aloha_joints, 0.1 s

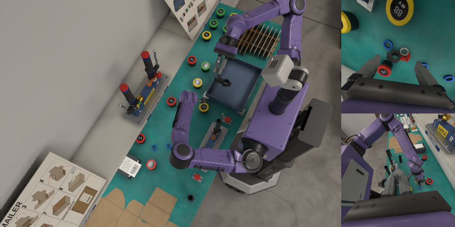R joints 142 68 71 127 139 62 -56, 350 -63 410, 0 85 -53, 100 0 0, 13. L joints 110 29 61 109 70 71 -99, 480 56 81, 20 -7 -98, -34 93 -14, 94. Torso joints 719. Base. Camera 159 531 1556, 24 -26 -94, -89 -45 -10
[1.914, 0.498, 1.068, 1.909, 1.221, 1.231, -1.734, 1.00, 2.471, 1.185, 1.237, 2.209, 2.421, 1.088, -0.972, 0.14, 0.719, 0.000, 0.000, 0.000]

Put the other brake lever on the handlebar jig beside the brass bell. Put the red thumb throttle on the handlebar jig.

[1.896, 0.499, 1.064, 1.898, 1.218, 1.215, -1.734, 1.00, 2.471, 1.184, 1.237, 2.209, 2.421, 1.088, -0.972, 0.00, 0.719, 0.000, 0.000, 0.000]
